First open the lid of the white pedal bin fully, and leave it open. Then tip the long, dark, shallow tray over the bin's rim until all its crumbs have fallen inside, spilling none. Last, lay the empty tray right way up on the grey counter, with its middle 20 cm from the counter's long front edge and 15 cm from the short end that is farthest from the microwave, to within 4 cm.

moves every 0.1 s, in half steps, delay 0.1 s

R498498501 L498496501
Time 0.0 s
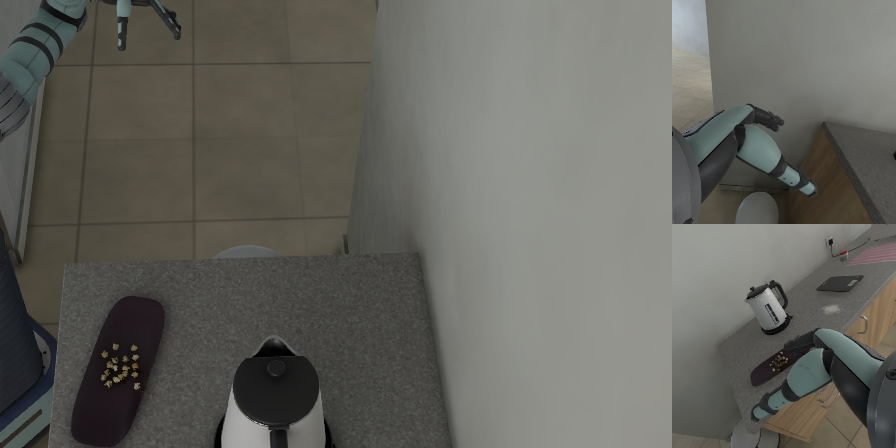C553 R391794442563542565562525425081t513490603i518589604m503590605e305814390 L445798573535551422408501460081t513510603i518411604m503411605e391840633

L504502500502498499500
L516514502506496500500
L531526502511494500500
L542538502513492499500
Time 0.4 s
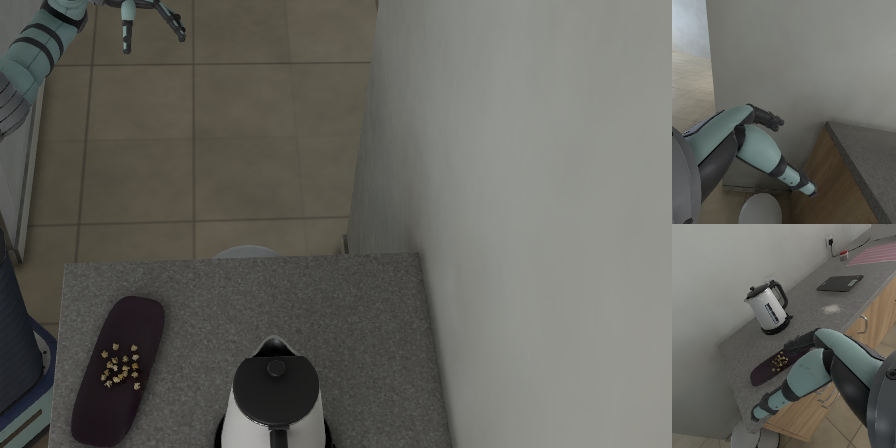C553 R391794442563543565562525425081t513490603i518589604m503590605e305814390 L448801573536554424409502458081t513510603i518411604m503411605e392840633

L553552502516492497500
Re500502500 L561564505521492498500e523536488
L561572505524492496500e523542484
L560576503526494494500e520546481
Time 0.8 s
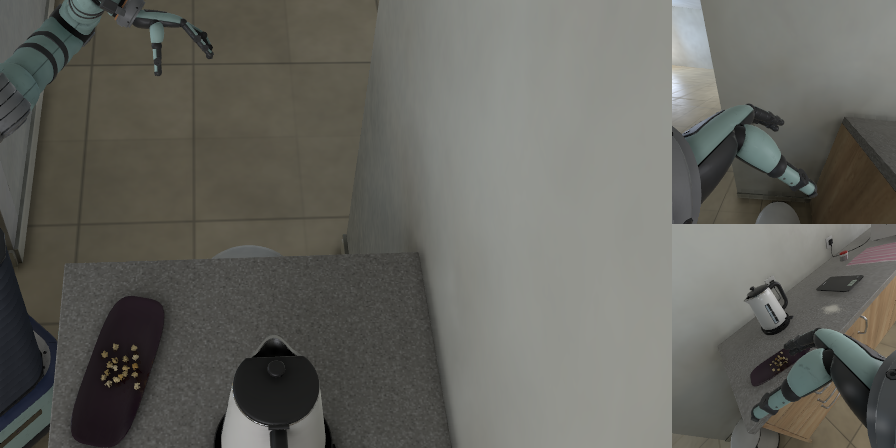C553 R391794442563543565562525425081t513490603i518589604m503590605e305814390 L461814574541563434412509454081t513510603i518411604m503410605e395846631

L555578503526496494500e514552481
L552582504524498494500e511558476
L548586501524502494500
L544588501523504493500
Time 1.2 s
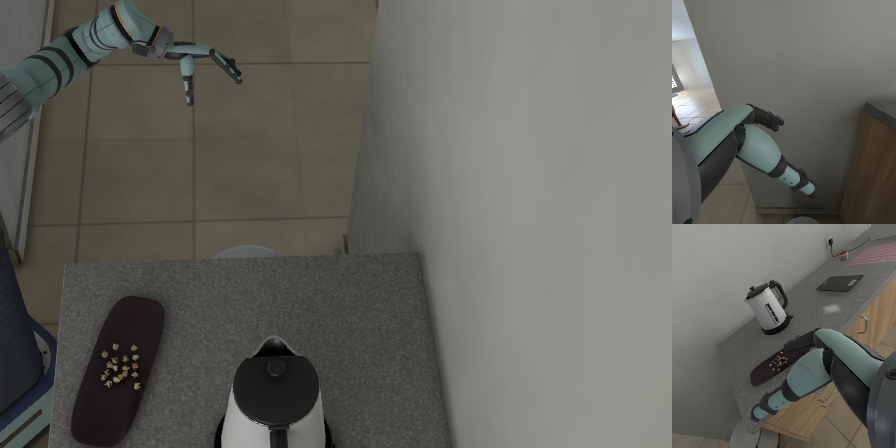C553 R391794442563543565561525425081t513490603i518589604m503590605e306814390 L474833575545572447413521455081t513510603i518411604m503410605e398858627

L539590501523506493500
L537592500522508491500
L532594499520510491500
L528596499520512491500e472570455
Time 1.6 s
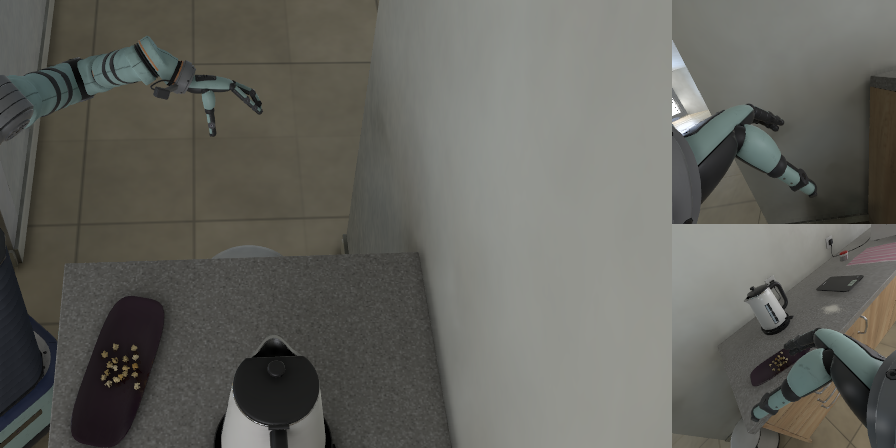C553 R391794442563543565561525425081t513490603i518589604m503590605e305814390 L483854575546578457412533465081t513510603i518411604m503410605e396874620

L523598499520514490500
L518598497517514489500
L513598495515512489500
L508598494515512489500
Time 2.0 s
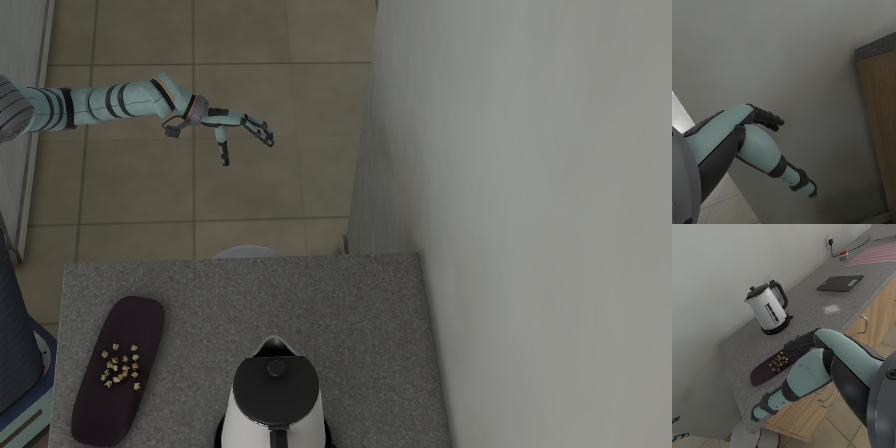C553 R391794442563543565562525425081t513490603i518589604m503590605e305814390 L488876574548580464412544479081t513510603i518411604m503410605e388887611

L502598495515512489500
L497600493514512487500
L492600490512512488500
L486598488512512488500
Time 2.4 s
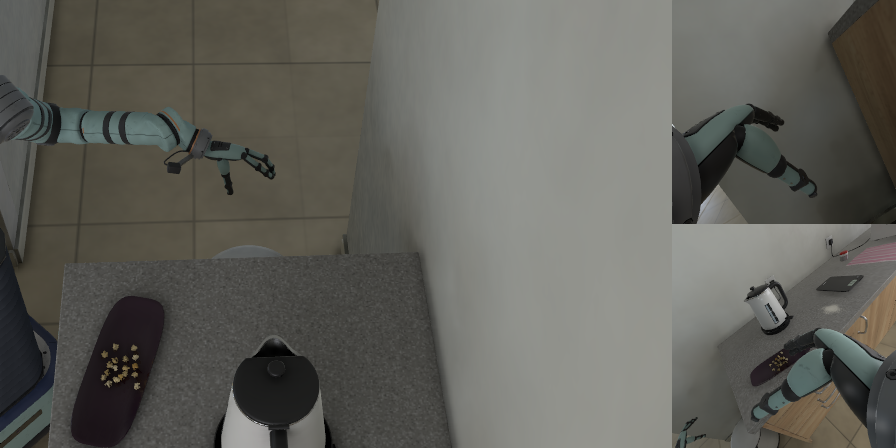C553 R391794442563543565562525425081t513490603i518589604m503590605e305814390 L489899573552579468415553493081t513510603i518411604m503410605e379893605

L482598488512510486500
L475596487510508487500
L470594485510506487500
L465592484510504487500
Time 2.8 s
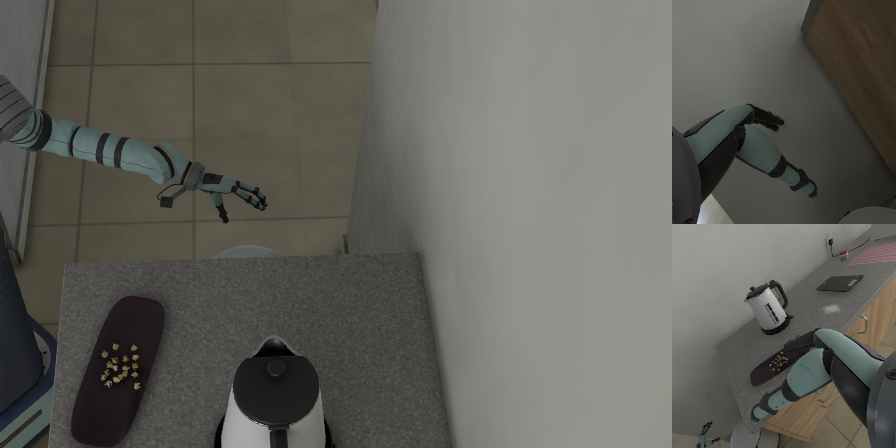C553 R391794442563543565562525425081t513490603i518589604m503590605e305814390 L485921570557577471421561504081t513510603i518411604m503410605e372895603

L458590483507502486500
L451588482507500486500
L447586481508498488500
L441582479508496488500
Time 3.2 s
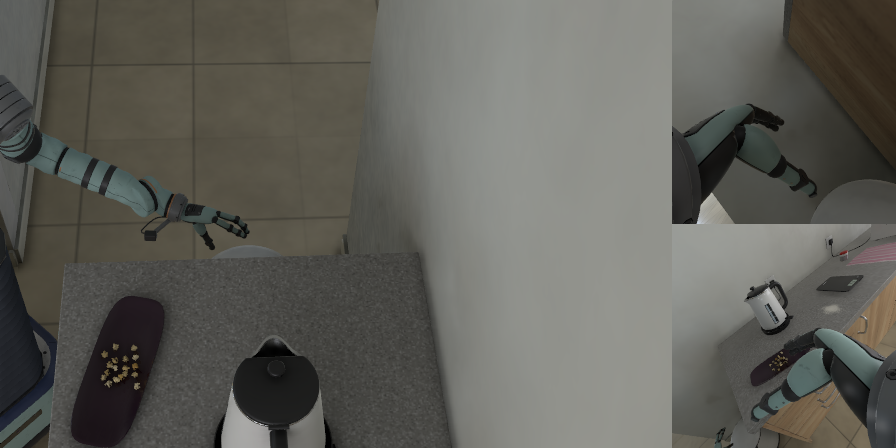C553 R391794442563543565562525425081t513490603i518589604m503590605e305814390 L476941566565572476428568509081t513510603i518411604m503410605e366898597

L437576479507494491500
L435572480507492491500
L437562483508490492500
L443550487507490495500
